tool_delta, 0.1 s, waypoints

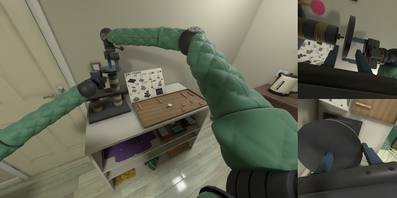R -257 240 735, 0 100 0, 79 0 -61, 72. L -297 246 649, 6 0 100, 0 -100 0, 44. Base. Head -22 34. Camera 1468, 0 57 82, 100 0 0

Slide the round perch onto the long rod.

R501501500500500500490 L499500502501499501500 B500500499 E501500
